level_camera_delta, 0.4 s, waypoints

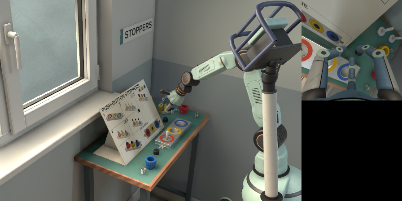R 128 898 1688, -44 87 21, 37 -3 93, 29, tips 0 -23 147, 20 11 147, -19 12 146. Base. Camera 997, 2 44 90, 100 -5 0

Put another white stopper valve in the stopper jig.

R455497632514489488501t500500500i500500500m500500500 B500500500
